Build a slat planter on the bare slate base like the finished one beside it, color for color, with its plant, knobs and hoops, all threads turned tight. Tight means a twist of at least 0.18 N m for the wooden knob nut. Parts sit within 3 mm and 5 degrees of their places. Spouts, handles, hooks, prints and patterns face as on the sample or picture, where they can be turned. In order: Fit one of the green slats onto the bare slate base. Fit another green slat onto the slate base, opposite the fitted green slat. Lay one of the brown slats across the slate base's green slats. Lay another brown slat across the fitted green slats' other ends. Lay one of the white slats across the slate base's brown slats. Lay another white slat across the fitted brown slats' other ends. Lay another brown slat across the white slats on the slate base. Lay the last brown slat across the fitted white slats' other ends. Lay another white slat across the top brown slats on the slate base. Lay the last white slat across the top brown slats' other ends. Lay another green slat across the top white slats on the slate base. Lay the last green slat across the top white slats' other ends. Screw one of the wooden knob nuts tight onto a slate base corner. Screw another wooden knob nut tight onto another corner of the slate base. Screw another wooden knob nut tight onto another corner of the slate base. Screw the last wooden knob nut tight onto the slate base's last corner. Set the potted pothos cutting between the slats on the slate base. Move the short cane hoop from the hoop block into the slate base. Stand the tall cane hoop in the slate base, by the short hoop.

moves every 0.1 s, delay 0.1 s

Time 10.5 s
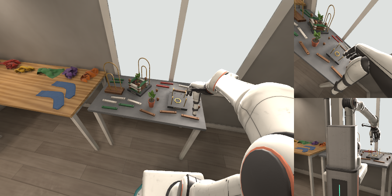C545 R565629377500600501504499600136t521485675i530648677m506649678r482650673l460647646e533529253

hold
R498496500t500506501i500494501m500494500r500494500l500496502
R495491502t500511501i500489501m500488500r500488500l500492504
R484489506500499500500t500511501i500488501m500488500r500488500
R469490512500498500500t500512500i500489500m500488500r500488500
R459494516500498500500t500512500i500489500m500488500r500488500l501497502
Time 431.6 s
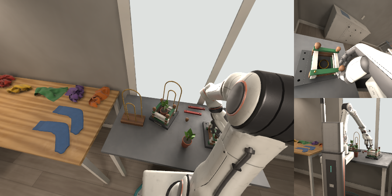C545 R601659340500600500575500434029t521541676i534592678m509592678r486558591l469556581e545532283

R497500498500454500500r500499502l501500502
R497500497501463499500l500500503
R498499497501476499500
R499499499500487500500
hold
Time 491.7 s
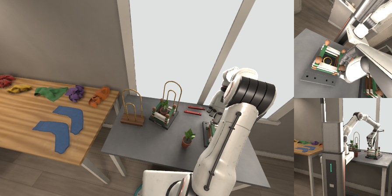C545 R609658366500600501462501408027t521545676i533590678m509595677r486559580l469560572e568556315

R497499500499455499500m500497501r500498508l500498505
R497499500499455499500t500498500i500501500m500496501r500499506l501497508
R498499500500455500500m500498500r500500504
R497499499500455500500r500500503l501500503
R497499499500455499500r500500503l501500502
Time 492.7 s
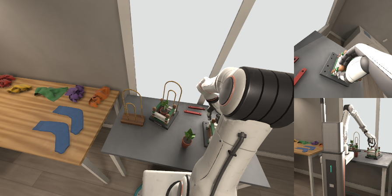C545 R607658367499600500597500476029t521541676i533592678m509592678r486557592l470556584e546535290

R498499496501457500500
R498499496501466500500
R498499497501477500500
R499499499501489500500
hold
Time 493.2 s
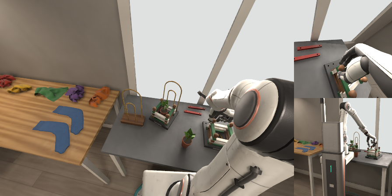C545 R606658366500600499590500544029t521541676i533592678m509592678r486557593l470555584e543530274

R500499499501500500500
hold
hold
Rt500502500i500497500m500498500
Rt500504500i500495500m500496500
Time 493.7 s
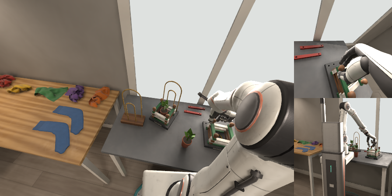C545 R606658366500600500589500547029t521541676i533592678m509592678r486557593l470555584e542530273

R501500500500501500500i500495500
Rt500504500i500495500m500501500
R500500499500502500500t500503500i500499500
R499499499500505500500t500503500i500501500
R499499500500513500500t500503500
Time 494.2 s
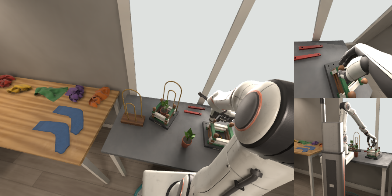C545 R607658366500600500589500545021t521546676i534586679m509591678r486557593l470555584e542530274

R500499501500522499500t500504500
R501500502499532499500t501500500i500498499
R502500502499540500500t501507498i499494499m500496499r500500498l501500498
R501500502500545500500t502515495i499491497m500492497r500500496l501501496
R501500501500545500500t502521493i498490497m500491496
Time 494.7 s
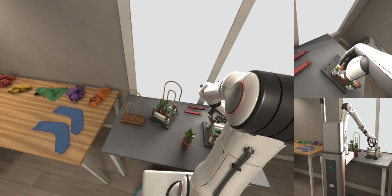C545 R607658367500600501599500489019t521548677i533585678m509590677r486557592l470555583e544532284

R502500501499545500500m500493497r500500496l501501496
R503499501499545501500m500492498r500500496l501501497
R503499500499544501500r500500496l501501497
R503499500499545500500t503519494m500492497r499501496l500501497
R503499500500545500500r499501496l500500497
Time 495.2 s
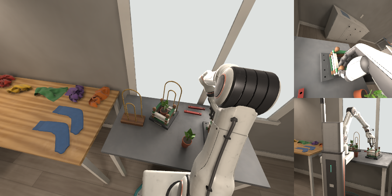C545 R608658367500600501563500422016t520549676i533584677m509589677r487557587l471557578e552543304

R503499499500545501500r499501496l500501497
R503499499500545501500
R502499498501545501500i499491497r500501497l500501497
R502499498501544500500
R502499498501545500500m499490496r500502498l500501498
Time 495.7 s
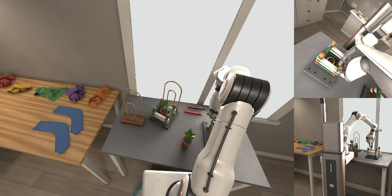C545 R609658366501600500473500404015t520550676i534584677m509590677r486558581l469559573e565555315

R501499498501545501500
R501499497501544501500
R501499498501534500500t503517494r499502499
R500498498502523500500
R500498499502512500500
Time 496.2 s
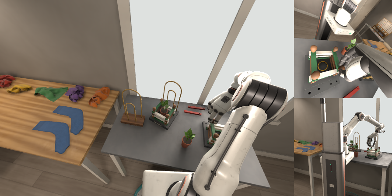C545 R609659365501600498415500447015t521551676i534584677m508590677r486560579l469560572e575558312

hold
hold
Rt502513496i498493498m500493497
R500499500501499500500t501504499i499498499m500497499
R500499500501497500500t500499500i500501500m500501500
R500499500500494500500t500499500i500501500m500501500
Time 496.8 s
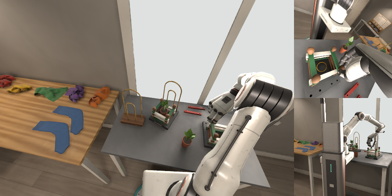C545 R609658365500600500412500453015t521551676i534584678m508590677r485561579l469560572e576557310

R500499500500487500500t500498500i500501500m500502500
R500499501500478500500t500498500i500502500m500502500
R500499501500467500500t500496500i500502500m500503500
R499500502500459499500t500497500i500502500
R498499501500455499500
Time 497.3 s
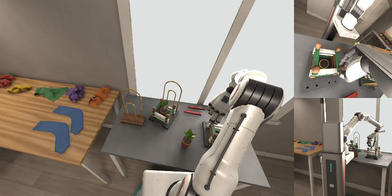C545 R609658366500600500427500432022t521548676i534588678m508594678r485561579l469560572e573558314

R498499501499454500500t500498500i500502500m500499500r500499502l500499502
R498499500499455499500t500497500i500502500r501498506l500498505
R498499500500455499500m500497500r501498505l501496506
R497498500499455499500t500497500i500501500r501498509l500499506
R497499500499455499500r499499506l501500502
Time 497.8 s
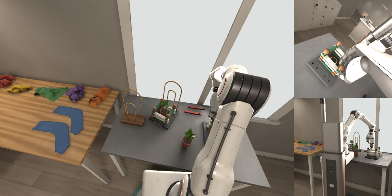C545 R609659367500600501512501401028t521543676i534591678m508594678r486559584l469557576e560551313

R497499500500456499500t500499501r499500505l501500502
R497499499500454500500r499500503l501500502
R498498498500455500500r500500503
R498499498500455499500l500500502
R497499497500455499500r500500502l500500502
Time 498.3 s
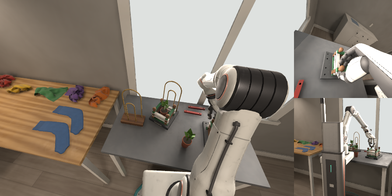C545 R608659367499600500584501445029t521541677i534591678m508592678r486558592l469557581e549539298

R497499497500455500500l500500502
R498499497501456500500l501500502
R498499497501458500500l501499501
R498499497501466500500l501499501
R499499497501477500500
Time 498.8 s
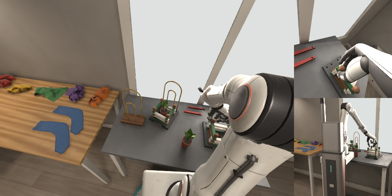C545 R606659366500600499597500526029t521541677i534591678m508592678r486558594l470556584e543531278

R500499498501488500500
hold
hold
Rt500504500i500497500m501498500
R500499499501501500500t500506500i500495500m501496500
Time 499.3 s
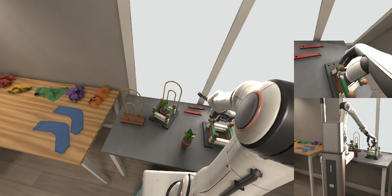C545 R606658366500600500588500547029t521541677i534591678m508592678r486558594l470556584e542530274

Rt500506500m500496500
R500499500500501500500t500505500i499495500m500501500
R500500500500503500500t500505500i499500500m500501500
R500500500500505500500t500501500i499499500m500499500
R500499500500512500500t501508497i499496498m500494498r500500498l500500499
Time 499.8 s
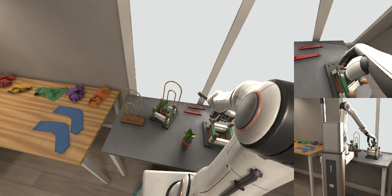C545 R606658366500600500590500544020t521548677i534586678m509591678r486558594l470556584e542530274

R501499500500522500500t502516494i499491497m499491497r500500496l500500496
R501500501499533500500t502522492i499489496m499490496r500500496l501501496
R501499502499541499500t502521493r500500496l501501496
R502499502499545499500i498491497r500500496l501501497
R502498502500544500500r500501496l501501497
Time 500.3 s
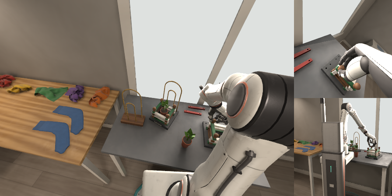C545 R607658366500600501600500505016t521549676i534585677m508588677r486557590l470556580e544532284

R503498502500544500500r500501496l500501497
R503498501499545500500r500501496l500501497
R503498501499545500500
R504498501500545501500t504521493r500501496l500501497
R504498500500545501500
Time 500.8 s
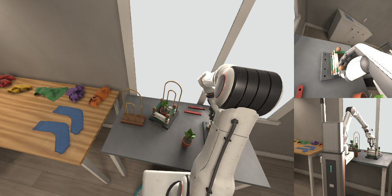C545 R607659367501600500563500422016t519549676i534585677m508588677r486558584l470558575e552543305

R504498499500545500500
R503498499500545500500r499502498l500501499
R503498499501544501500
R503498498501545501500
R503498498501545500500
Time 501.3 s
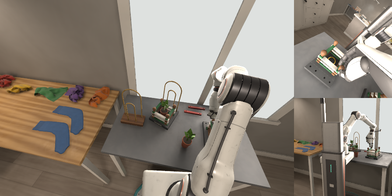C545 R608659366501600500482500402016t520550676i534585677m508589678r486560580l469560573e565555315

R502498497501545500500
R501498497501542501500t505518494m500489496r500501499
R501498497501534501500
R501498498502524500500
R501498498502512500500
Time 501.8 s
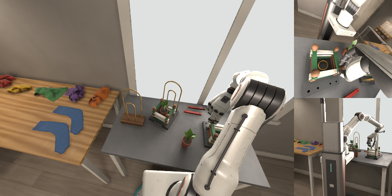C545 R609659365500600499417499444015t521551676i534585677m508589678r486561579l469560572e575558312

hold
hold
Rt501513496i499493498m500492497
R500498499t500505499i500498499m500497499
R500498499500497500500t500499500i500501500m500501500
R500498500500494500500t500499500i500501500m500501500
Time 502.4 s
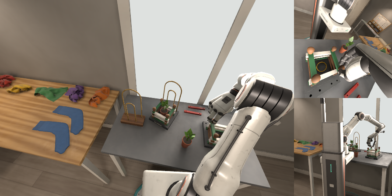C545 R609659365500600500412500453016t522551676i534585678m508590678r486561579l469560572e576557310

R500499500500487500500t500498500i500502500m500502500
R500499500500478500500t500498500i500502500m500502500
R500500501500467499500t500496500i499503500m500503500
R499500502500459499500t500497500m500502499
R498499501500456500500i500501500m500502499
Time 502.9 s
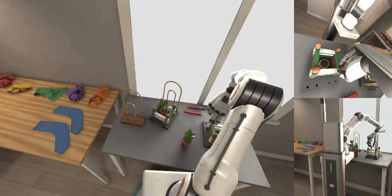C545 R609659366500600501433500426023t521547676i534589678m508594678r486561579l469560572e573558314

R498498501500454500500t500497500m500500499r500499502l500499502
R498499500499455499500t500497500i500501500m500498500r501495505l501497507
R497499500499456499500t500497500m500497500r500499507l501498505
R497499500499455499500r500499505l501498507
R498499500500455499500t500499500i500501500r500499503l500500504
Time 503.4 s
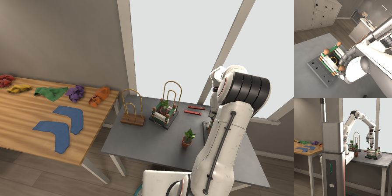C545 R609659367499600501512501401028t521543676i534591678m508593677r486558584l469557578e560551313

R497499499500456499500r499501505l500500502
R497499499500455500500r499501505l500500502
R497499499500454500500r500501504
R497499498500455499500
R497499497501455499500r500499502l501499501
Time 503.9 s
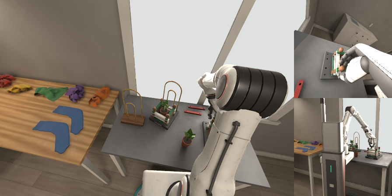C545 R608659367499600500583500445029t521542676i534592678m508592677r485559591l469557582e549539299

R497499497501456500500l501499501
R498499496501455500500l501499501
R498499496501458500500r500499501l501499501
R498499497501466500500l501500501
R499499498501477500500
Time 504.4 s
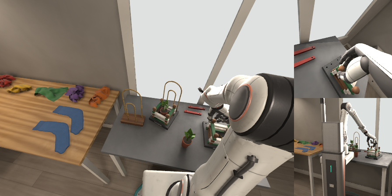C545 R607659366500600499596500527029t521542676i534592678m508592677r486557593l470555584e543531278

R500499499501489500500
hold
R500499499501500500500
hold
hold
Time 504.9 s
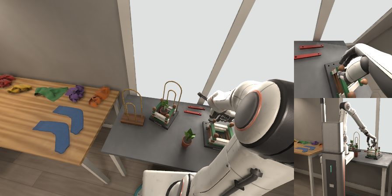C545 R606658366501600500588500547029t521542676i534592678m508592677r486557594l470556585e542530274

Rt500501500i500498500m501499500
Rt500504500i500496500m501496500
R500500499500501500500
R500500500500502500500i500496500m500496500
R499500500500503500500t500503500i500496500m500501500
R499499500500505500500i500496500
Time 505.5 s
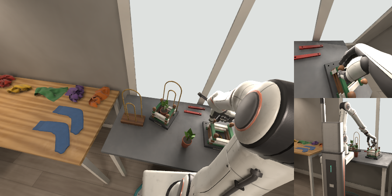C545 R607658366501600500589499545022t521545676i534588678m509589678r486557594l470556585e542530274

R500499500500512500500t500503500i500501500
R500500500500521500500t500503500i500501500
R501500501500532500500t501505499i499496499m499497499r500500499l500500499
R501499502500541500500t501513496i498491498m499493498r500500496l500500496
R501500502499544500500t502520493i498488496m499490496l501500496
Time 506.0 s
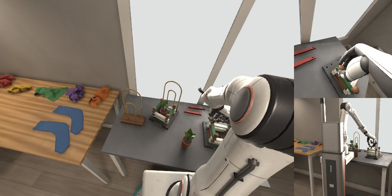C545 R607658366500600501598500521020t521547677i534587678m509591678r486557594l470556585e544531280

R502500501499545500500i499491497m500492497r500500496l501501496
R502499501499544500500t503520493i499490497m500492497r500500496l501501496
R502499501499544500500t503520494r500500496
R503499501500545500500r500501496l501501497
R503499500500545501500r500501496l500501497
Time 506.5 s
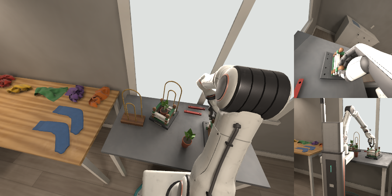C545 R607658367501600500575500434015t520549676i534583678m509588677r486557587l470557578e550540301

R503499500500545501500
R503499500500545501500m500491497r500501496l500501497
R503499499500545501500
R503499499500544501500
R503499498501544500500t504518494m500490496r499502498l500501498
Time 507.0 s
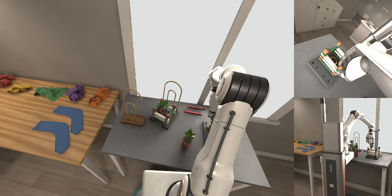C545 R608659367501600500507500400015t520550676i534583678m509589677r486558582l469558574e562553315

R502499498501545500500
R502499497501545500500
R502499497502543500500r500502499
R502499497502534500500
R501499498502524501500
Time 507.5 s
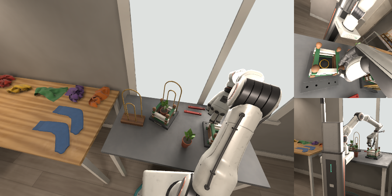C545 R609659365501600499424500435015t521550676i534583678m509589677r486560580l469559572e574558313

R501499499501513501500
R501499499501504500500
hold
hold
R501499499501499500500t502514496i498493498m500492498
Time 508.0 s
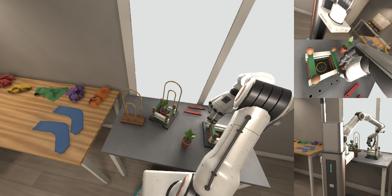C545 R609659365500600499411499454015t521550676i534584678m509589677r486561579l469559572e576557310

R501499499501498500500t501505499i499498499m500497499
R501499499501497499500t500499500i500501500m500501500
R501499499500495499500t500499500i500501500
R501499500500487500500t500498500i500501500m500501500
R500499501500478500500t500498500i500502500m500501500
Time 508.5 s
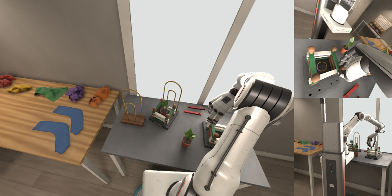C545 R609659365500600500414500450019t521548676i535586678m509591678r486561579l469559572e575557311

R500500501500467500500t500496500i500504500m500503499
R499500501500459500500m500503499
R499499501500455499500m500503499
R498498501500455499500t500498500i500502500m500501500r500499502l500499502
R497499501499455499500t500497500m500499500
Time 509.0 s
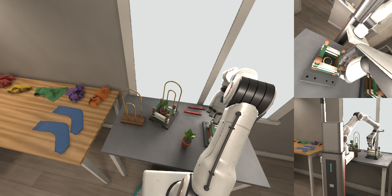C545 R609659366500600501462501408027t521544676i535590678m509595677r486561579l469559572e568556315

R498499501499455499500i499502500m500497501r500497508l500499506
R498499500499455499500i499501500m500496501r500498506l502496506
R497498499500455499500r500496506l501498508
R497498499500455500500t501499500m500499500r500498505
R497499499500455500500l500501504
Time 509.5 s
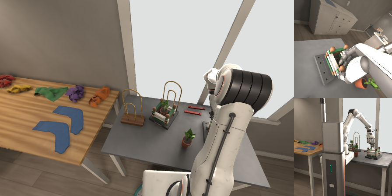C545 R608659367500600500537500407029t521542676i534592678m509592678r486558587l469556578e555546309

R497499499500456499500r500500503l501500502
R497499498500455499500r500501502
R497499497500455500500r500501502l501499501
R497499497501455500500r500501502
R498499497501455500500l500500501
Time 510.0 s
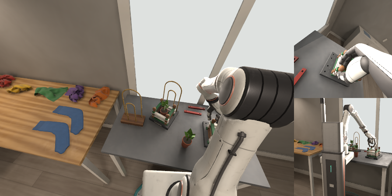C545 R607659367499600499597500476030t521541676i534592678m509592678r486557592l470556584e546535290

R498499496501457500500
R498499497501466500500
R499499497501477500500
R500499498501488500500
R500499499
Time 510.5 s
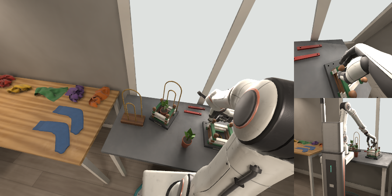C545 R606659366500600499591500541030t521541676i534592678m509592678r486557594l470556585e543530275

hold
hold
Rt500502500i500496500m500497500
Rt500504500i500494500m500495500
R500499500500501500500i500494500m500495500
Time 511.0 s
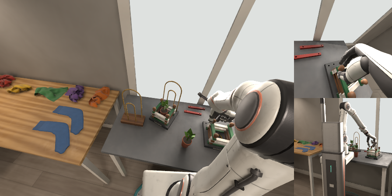C545 R606659366500600500588500547027t521542676i534590678m509591678r486557594l470556585e542530274

R500499500500502500500t500503501i500494500m500500499
R499500499500502500500t500503500i500494499m500501499
R499500499500505500500t500504500i500499499
R500500500500513500500t500505500
R500500500500523500500
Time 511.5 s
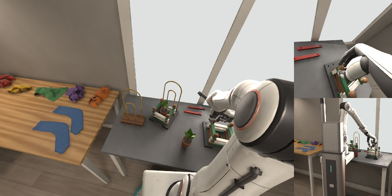C545 R606658366500600500591500542020t522546677i534585678m509590678r486557594l470556585e543530274

R501499501500534500500t501508498i499494499m500496499r500500499l500500499
R501499502500542499500t502516494i498489497m499492497r500500496l501500496
R501500502499546499500t503525490i497485495m499488495
R502500501499548500500i497487496r500500496l501501496
R502499501499547500500t503524491i497487496m500489496r500500496l501501496
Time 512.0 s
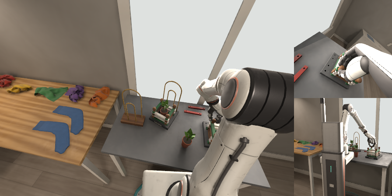C545 R607659367501600501595500468015t521549676i534583678m508588677r486557590l470556581e546534289

R502499500499546500500r500500496
R502499500500539501500r500501496l500501497
R501499500500533501500r499501496l500501497
R501499500500530501500
R501499500500528501500r499501496l500501497
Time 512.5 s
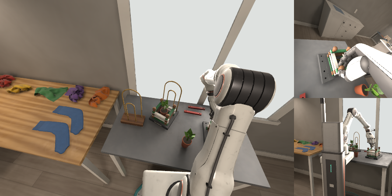C545 R608659367501600500547500412015t521550676i534583678m509589677r486558584l470558576e553545307

R501499499500527501500
R501499500501527501500
R501499500501528500500t503523492r500502498l500501498
R501499499501528500500
R501499499501528501500
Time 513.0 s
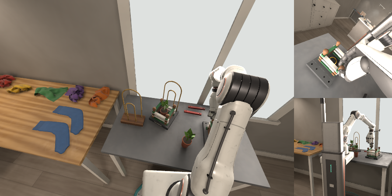C545 R608659366501600500495500400015t521550676i534583678m509589677r486559580l469559573e562553315

R501498500501527501500r500502499
R500499500501527500500
R500499500501527500500
R500498500501527500500
R500498500501528500500
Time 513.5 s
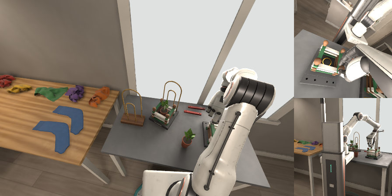C545 R609659366501600499445499416015t521550676i534583678m509589678r486561579l469560572e570558316

R500499499502527500500
R500498499502526500500
R500498500501521500500
R500498500501515500500
R500498501502508500500
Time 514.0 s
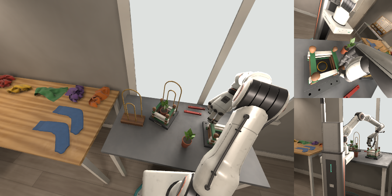C545 R609659365500600498415499447015t521550676i534583678m509589678r486561579l469560572e575558312

hold
hold
Rt502517494i498490496m499490496
R500498501501499500500t501506499i499496499m500497499
Rt500499500i500501500m500501500
R500499501501498499500t500499500i500501500
